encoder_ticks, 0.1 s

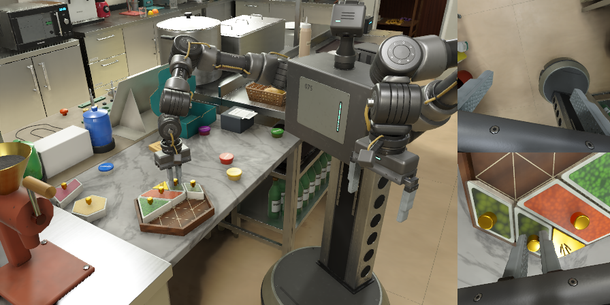R joints 110 23 -124 92 -63 17 -111, 567 -220 62, 0 0 -100, 100 -1 0, 17. L joints -15 139 24 109 -73 44 133, 420 441 313, 0 0 -100, 0 -100 0, 110. Torso joints 664. Base. Camera 1021 830 789, -47 -74 -48, -84 55 -2
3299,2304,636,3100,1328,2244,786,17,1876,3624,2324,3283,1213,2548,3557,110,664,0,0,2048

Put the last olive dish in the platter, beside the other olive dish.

3299,2303,636,3099,1328,2244,786,40,1876,3624,2324,3283,1213,2548,3557,110,664,0,0,2048
